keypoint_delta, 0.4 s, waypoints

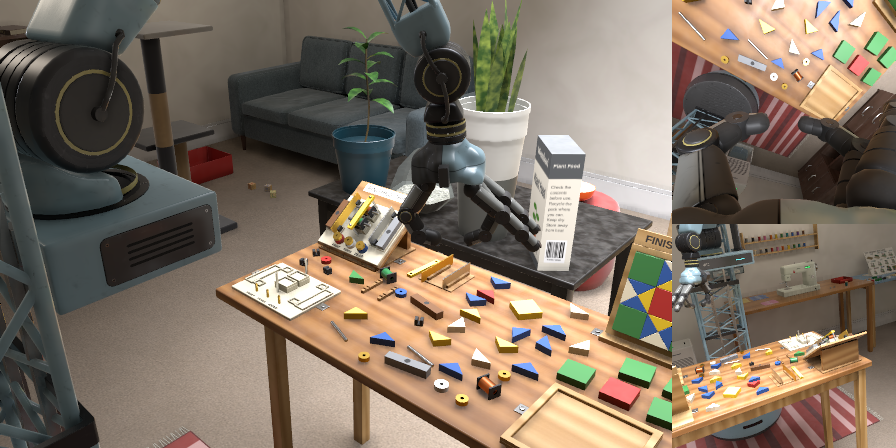R 181 457 924, 10 99 -2, 96 -11 -26, 35, tips 0 -30 158, 30 125 157, 0 28 160, -30 125 157. Base. Camera 754, -1 41 91, 100 2 0

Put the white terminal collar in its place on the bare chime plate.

R499603500t500500500i500500500m500500499r500500500 B500500500
